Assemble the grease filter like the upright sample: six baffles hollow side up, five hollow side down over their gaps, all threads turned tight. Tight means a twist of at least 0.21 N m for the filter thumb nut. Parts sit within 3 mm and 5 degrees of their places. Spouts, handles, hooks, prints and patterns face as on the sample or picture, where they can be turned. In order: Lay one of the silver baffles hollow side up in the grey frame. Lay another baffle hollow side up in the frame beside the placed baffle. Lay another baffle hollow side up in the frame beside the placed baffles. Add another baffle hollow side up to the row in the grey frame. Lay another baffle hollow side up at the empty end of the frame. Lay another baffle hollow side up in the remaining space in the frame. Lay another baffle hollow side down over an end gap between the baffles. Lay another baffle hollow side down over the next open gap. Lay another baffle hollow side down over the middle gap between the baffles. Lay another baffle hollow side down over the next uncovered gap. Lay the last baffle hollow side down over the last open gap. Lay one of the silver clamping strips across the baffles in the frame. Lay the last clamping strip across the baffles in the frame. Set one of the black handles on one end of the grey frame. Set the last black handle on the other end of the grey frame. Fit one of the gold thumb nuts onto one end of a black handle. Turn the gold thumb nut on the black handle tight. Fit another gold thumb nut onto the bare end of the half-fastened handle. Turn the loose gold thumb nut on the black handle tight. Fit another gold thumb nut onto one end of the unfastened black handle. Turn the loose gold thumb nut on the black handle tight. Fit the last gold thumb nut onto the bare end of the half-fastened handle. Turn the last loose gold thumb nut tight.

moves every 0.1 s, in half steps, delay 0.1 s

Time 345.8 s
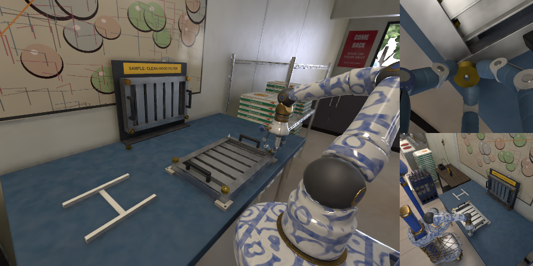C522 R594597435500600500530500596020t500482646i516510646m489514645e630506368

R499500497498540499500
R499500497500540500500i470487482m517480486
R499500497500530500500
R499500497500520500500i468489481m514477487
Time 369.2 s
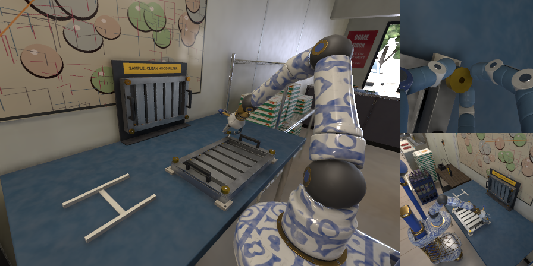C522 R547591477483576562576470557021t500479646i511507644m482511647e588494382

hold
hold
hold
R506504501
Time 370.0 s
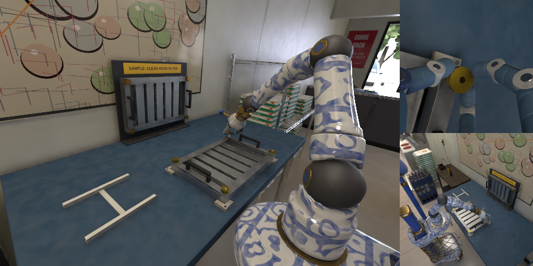C522 R548592477483576562576470557022t500478646i513508645m483511646e588494382

Rt500508497m504491497
R502504501t500509497i496498499m506490497
R501508498499500502500t501510496i496498498m506490496
R499512497500500504500i497498498
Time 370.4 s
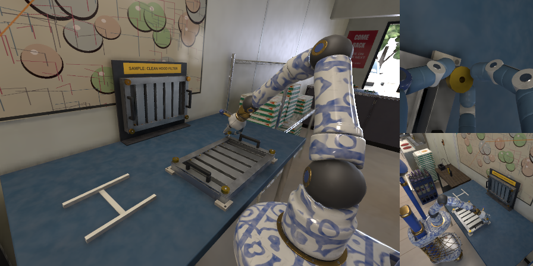C522 R548592477483576562576471557020t500478646i510506643m484511646e588494382

R500500500500500500500m504488496
R500498500500500500500m502487497
hold
hold
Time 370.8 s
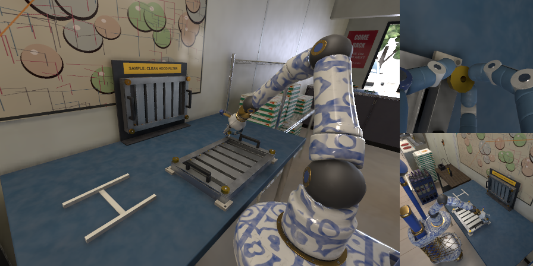C522 R548592477481576562577471558019t500479646i510505642m484512646e588494382

Rt501509497i499500500m505487496
hold
hold
R501504498498500508500
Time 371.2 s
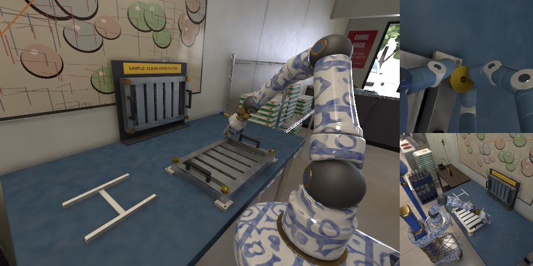C522 R548592477481576562577471558019t500479646i510506642m484512646e588494381

R504508498496500514500
R500500500501500498500
hold
R497496501501502498500
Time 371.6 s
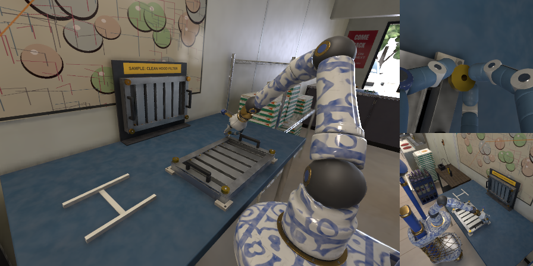C522 R548593477481576562576472558019t500479646i510505643m485513646e588494382

Rt501510496
Rt501509496i499499499m504486495
hold
R498498499
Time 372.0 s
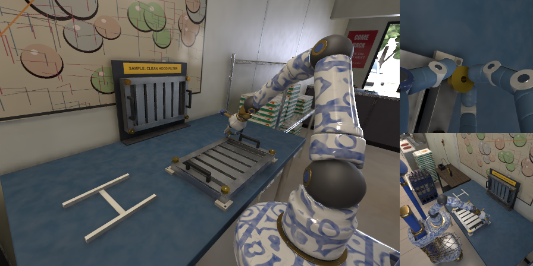C522 R549593477481576562577472558018t500480646i509505642m484513647e588494382

R499502497502500508500
R498512492499500516500e471492494
R500498500499500497500t501508497i499501500e506502501
Rt500507497i498500499m506488495
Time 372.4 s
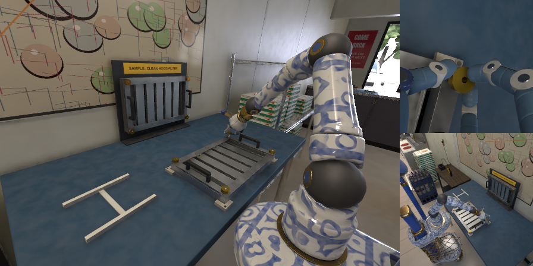C522 R548593476477575562577475559018t500481645i511505643m490517645e588494382

hold
Rm509493495
R499496502
hold
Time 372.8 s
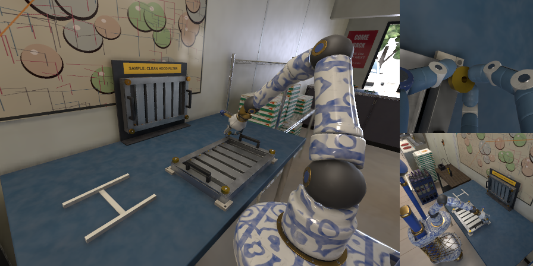C522 R548593477480576562577473558018t500480646i509506642m486515646e588494382

R502498501501502503500t500504498i502500501m505494497
R503504499502502508500e491498499
R501516494501500514500i501500501e526510507
R500514496501500517500t500502500i503502502m501495499e569526514
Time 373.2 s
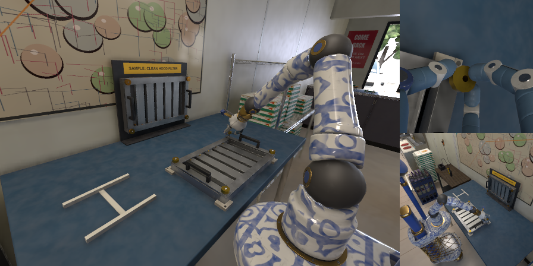C522 R548593477478574563578475557019t500480646i511506643m488516645e589494382

R501496503499502497500t500504499i501501501m498492500e486496496
R495488504501502491500m495489500
Rt500507498i499500500m499491500
Rt500504499m502491498
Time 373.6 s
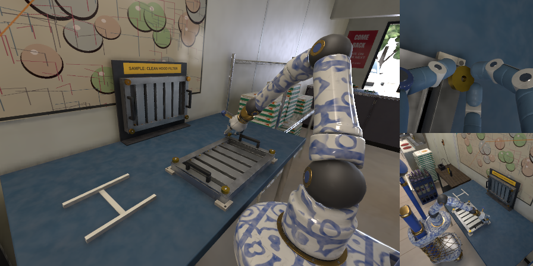C522 R548594476478575562577475558020t500480646i512507644m489517645e587494381

Rm503492498
hold
R500500500500500500500i499499499m504493497
Rm505493497
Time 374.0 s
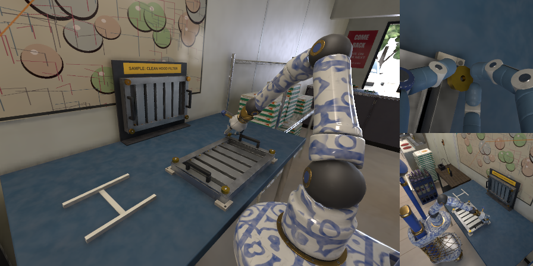C522 R549593476478575563578475558019t500479647i512507644m489516645e587494381

Rm504493497
Rm502493498
hold
R501496503500502500500t500503499m501496499
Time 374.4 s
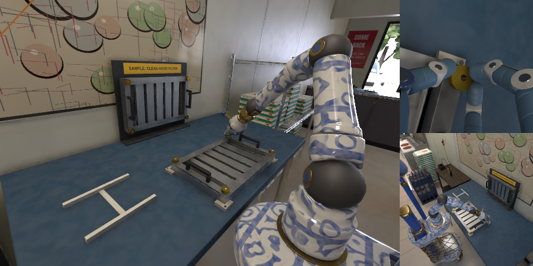C522 R549594476478575562577475558018t500479647i511506643m491516645e587494381

R500494504496502500500t500501500m500499500e499500502
R499494506487500494500t500499500i501501500m499500500e523512512
R497494505472494488500t500498500i502501500m499501500
R498498503461488483500t500498500i503502501m498501500
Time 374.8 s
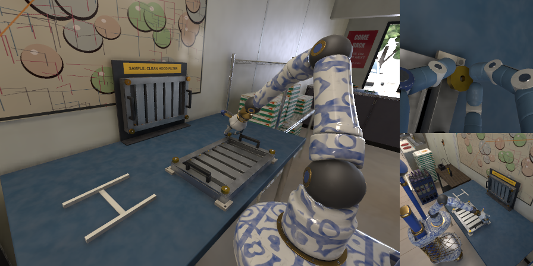C522 R549593477480580557576476560020t500478647i511506643m490516645e593498385

R502496504453484478500t500497500i503502500m497502500
R498498503446478474500t500493500i509505502m490502501
R498502503445468471500i510506502m489499501
R498504503451452470500t500499499i507504502m492496501
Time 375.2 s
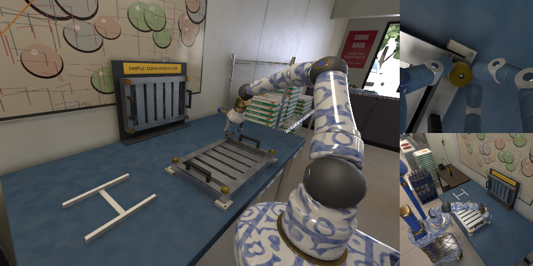C522 R549593477490597522564489576031t500473647i517510644m484518645e594513399

R499502502470426477500m496496501
R500500500487404487500i501501501m498497501
R503500499497394493500t500501500i501501501e497524512
R500500500500390496500m499499500
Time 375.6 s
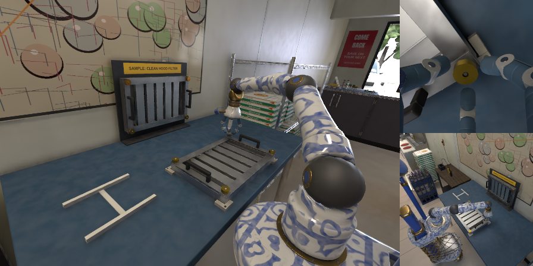C522 R549593476499600500509500600036t500473646i522513646m478514647e588523406

R502500501501390498500
R502500501500390500500e513518506
R500498500500390500500
R500500500502388501500
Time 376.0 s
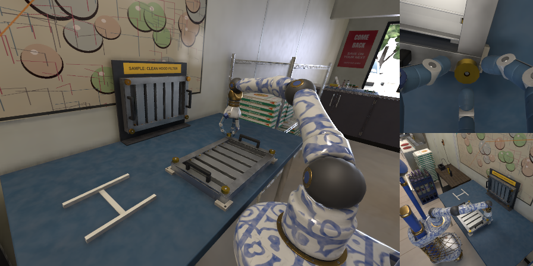C522 R549593476499600500434500575037t500473646i523513647m477513646e590526407

R500500500502388501500e509514505
R500498500500388500500
R500500500500390500500
R498500499500390500500e506518506
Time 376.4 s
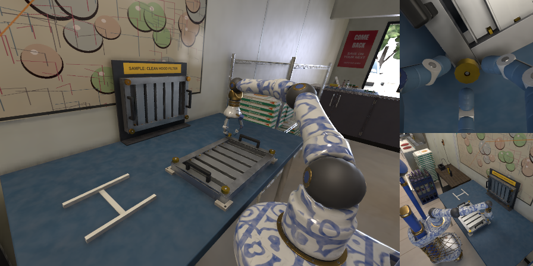C522 R549593476499600500400499502037t500473646i523513647m477513646e591529408

R500500500500388500500
R500500500500388500500
R500500500500388500500
R500500500500392500500e508518502
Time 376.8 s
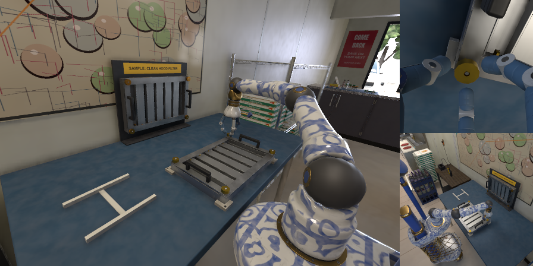C522 R549593476500600499431499428037t500473646i523513647m477513646e592532409

R500500500502394501500
R500500500502406501500
R500500500500426500500
R500500500500450500500
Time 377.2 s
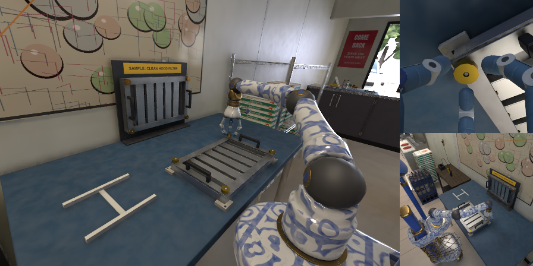C522 R549593476500600500496500400037t500473646i523513647m477513646e593534410

R500500500500476500500
hold
hold
R496502500
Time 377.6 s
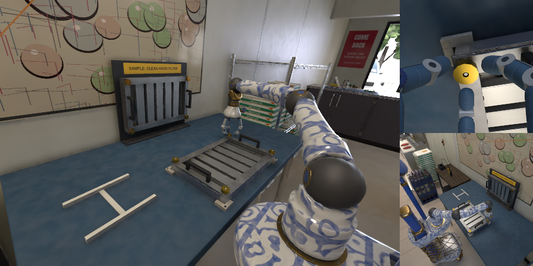C522 R549593477501600500512500401037t500473646i523513647m477513646e593534410

R494506499t500502500i498499500m502499500
R494508499t500508500i493496500m507496500
R498508499t500511500i490494500m510494500
Rt500502500i498499500m502499500
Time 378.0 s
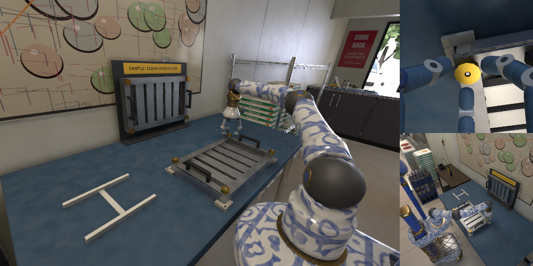C522 R548594476501600500512500401029t500478646i520511647m481511647e593535410

R500502500500504500500t500501499i495497497m503498498
R500502500500524500500t500504496i491495494m506497495
R500502500500548500500t500504498i493496496m504497497e501498498
R498500499500580500500t500502499i495498498m502499499
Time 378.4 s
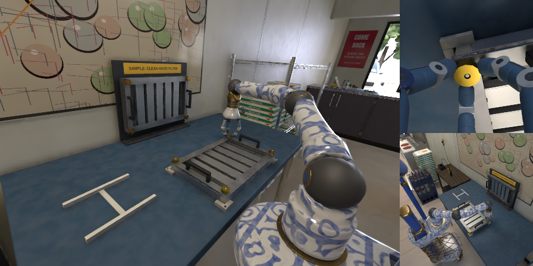C522 R548595476501600500500500400022t500480645i518510646m485509645e593535410

R498498499500604500500t500503499i494497498m502499499e498494499
R500500500500614500500m503499499
R500500500500614500500t500505498i492497497m504498498
R498498499500616500500t500506497i491497496m505498497e495488497
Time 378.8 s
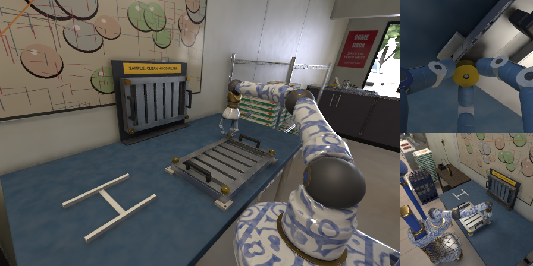C522 R548595477500600500424500435023t500479646i517509646m484508645e592532409

R498500499500616500500m506498497
R499500497498616499500
R498498499498616499500m506498498e491486495
R498498499500616500500
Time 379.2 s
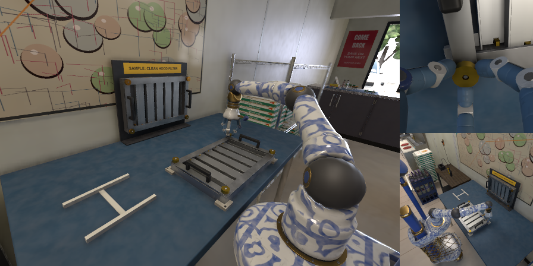C522 R548595477500600500400500504022t500480645i516510645m484508644e591530408

R497498498500618500500i493496497
R497498498500614500500e493488496
R497498498500616500500
R497498498500616500500i495496497m508499497
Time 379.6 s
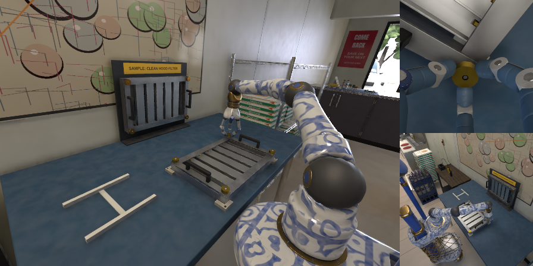C522 R549595477500600500438500578022t500480645i516510645m483508645e589526407

R495498497500618500500e490486494
R495498497500614500500
R496498500500616500500
R496500500500618500500m508493496
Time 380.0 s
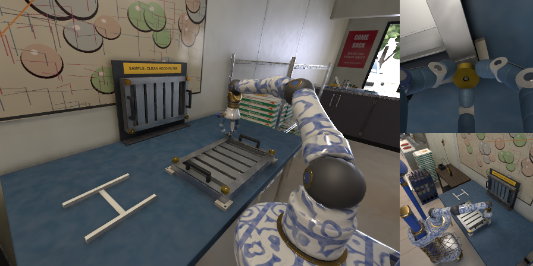C522 R548595476501600500519500598022t500481645i516508645m484512645e586523406

R497500498502616501500t500504499i494499498m508491496e488486497
R498500499502616501500i493499498m507490496
R497500498500616500500
R496500500500616500500i492499497m507489495e483490497
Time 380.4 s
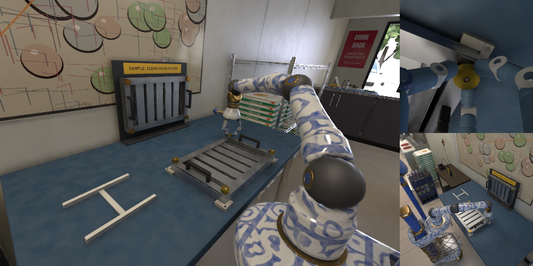C522 R548595476501600500592499540022t500482645i517508645m484512645e583520404

R497500498500616500500i492499497m506489495
R497500498500614500500i492499497m506489496
R497500498500610500500t500502499i494500498m506493497
R497500498500594500500t500501499i498500499m502498499e488494497
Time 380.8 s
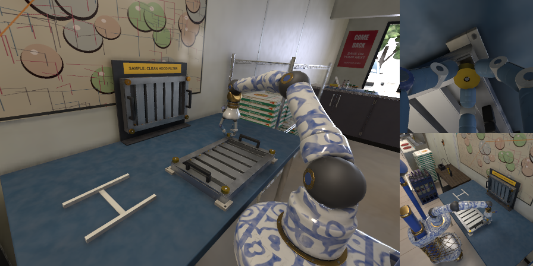C522 R549595477501600500594499467022t500482645i517509645m484511645e579518403

R497500498500564500500t500499500i500500499m500501500
R497500498500512500500t500499500i500501500m499501500
R497500498500464500500t500498500i500501500m498501500
R498500499500424500500t500498500m498501500
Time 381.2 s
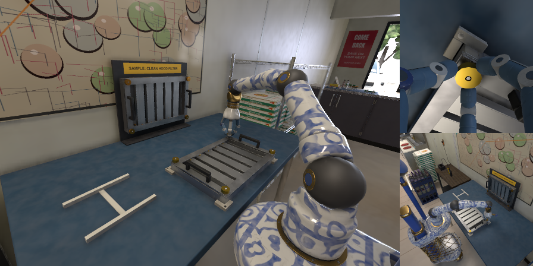C522 R548595476501600500580500440025t500481645i520510646m483512645e578517403

R498500499500398500500m499501500e517512506
R500500500500388500500
R500500500499388502500i499499499
R500498500499386502500
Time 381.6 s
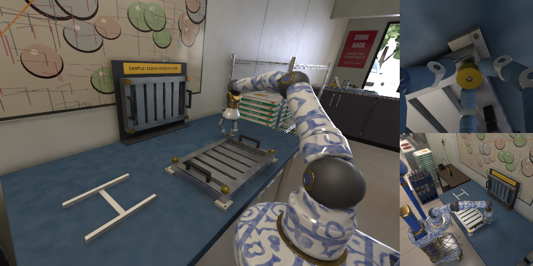C522 R548595476501600500600499510028t500479645i520511646m482513646e582520404

R500498500500388500500e519514507
R500500500500386500500
R502500501500386500500
R500500500499388502500
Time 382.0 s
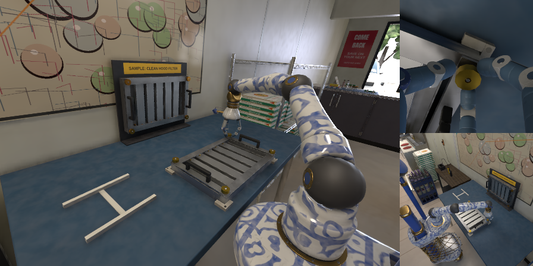C522 R548595476500600500559499580028t500479645i519510645m481514646e585522405

R500500500499388502500e517518506
R500500500502388501500
R500500500500388500500
R500500500500388500500i501500500e510518506
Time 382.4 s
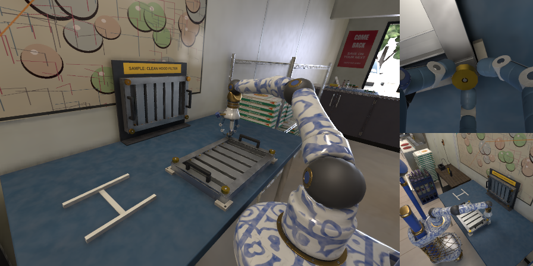C522 R548595476500600501480499598028t500479645i519510645m481514646e588525407

R497500501500388500500
R500500500500386500500
R500500500500388500500e510518506
R502500501500388500500t500501500
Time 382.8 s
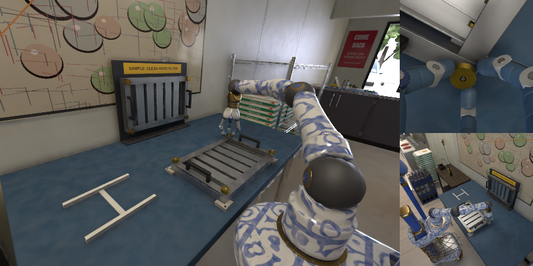C522 R548595476500600500414500551029t500478645i520510645m482514646e590529408

R502500501500386500500
R498500499500388500500
R498500499500386500500t500497501i500501501m499497501e507516504
R499500502499388502500i495498501m504495501
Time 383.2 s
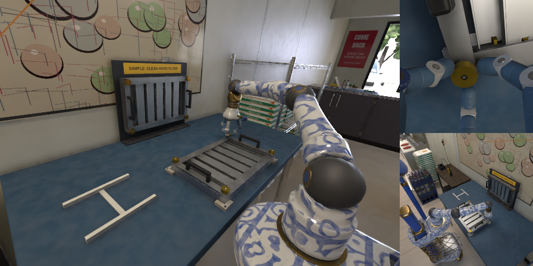C522 R548595476500600500404500471029t500477646i520510645m482514646e592531409

R500502500499390502500t500500501i500501500m499498500
R500500500502410501500t500505499i496498498m504497498
R500500500502436501500t500509497i493496496m507496496e506510501
R500500500500464500500t500509497i491494496m508495496
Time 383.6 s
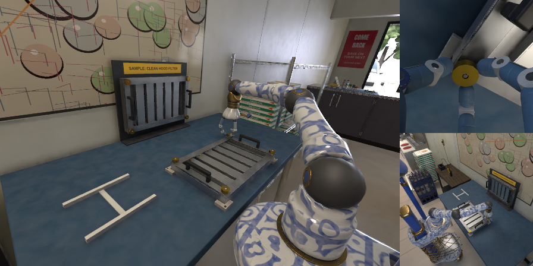C522 R548595476500600500447500415026t500478646i518511646m484510645e593534409

Rt500507498i493494497m505497498
Rt500505499i495494498m503498499
Rm503499499
R498500499500504500500
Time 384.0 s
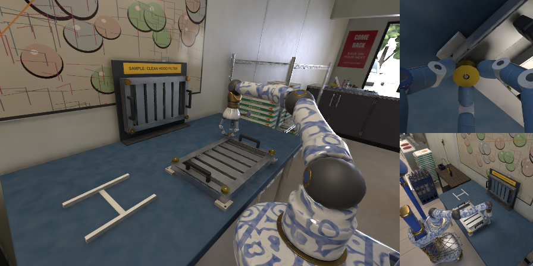C522 R548595476500600499456499410023t500479646i517512646m485509645e593534409

R498500499500524500500i495493497
R500500500500548500500
R499500502500576500500
R497500501500600500500e496492500
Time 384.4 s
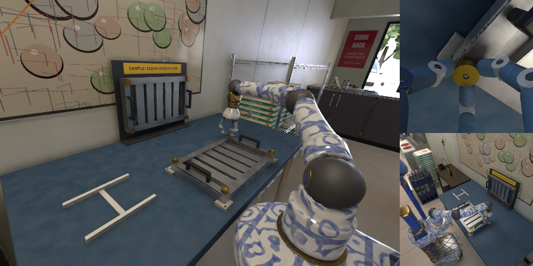C522 R548595476500600500435500424023t500479646i518509646m486510645e592533409

R497498501500612500500t500506497i492498497m503496498
R500500500498612499500t500507497i490498497m503496498
R500500500498612499500t500508496i490498496m504495497e492490498
R497498501500614500500
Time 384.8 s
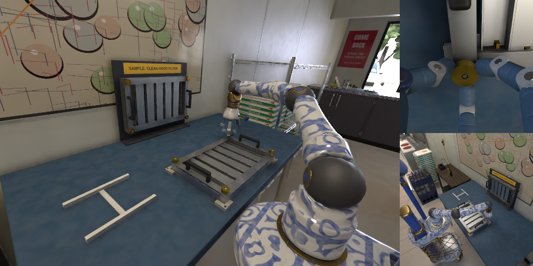C522 R548595477500600500400500495022t500479646i516509645m486509645e591530408

R497498501500612500500m505496497
R498498499500612500500i494496497e492488498
R498498499500614500500
R498498499500614500500
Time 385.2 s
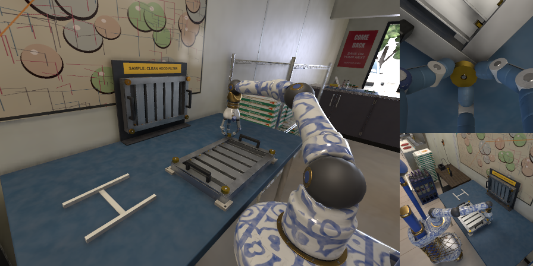C522 R548595477500600500429500570021t500478646i515510645m485509644e589527407

R498498499500612500500e489488498
R498498499500612500500m507495497
R498498499500614500500
R497498498500614500500
